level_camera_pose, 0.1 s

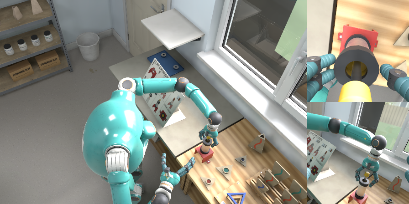R 129 1220 640, 38 7 92, 89 -29 -35, 126, tips 0 -75 146, 12 74 147, -12 74 147. L 342 1480 894, -2 100 0, 65 1 -76, 60, tips 0 39 145, 12 -38 147, -12 -38 147. Base. Camera 1665, 1 78 63, 100 -1 0
R532805410538507592589471465126t500500500i500500500m500500500 L586870473498600500565501424060t500500500i500500500m500500500 B500500500

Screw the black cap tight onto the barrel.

L586870474499600499593501464060
